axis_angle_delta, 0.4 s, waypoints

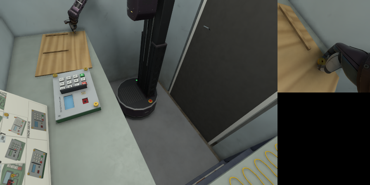R 493 -419 874, 0 0 -100, 23 -97 0, 11, tips 13 23 104, 13 57 105, 6 36 61, -9 33 55, -18 33 49. Base. Camera 535 913 1501, -33 -55 -77, -89 44 7

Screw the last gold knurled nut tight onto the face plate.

position: 2.9 1.4 7.4; rotation: 0.00 0.00 1.00 7.9; gripper: 0.0; thumb: 0.0 0.7 -0.1; index: 0.1 -0.7 -0.2; middle: 0.0 0.0 -0.4; ring: 0.0 0.0 -0.4; little: 0.0 0.0 -0.3
base: 0.0 0.0 0.0
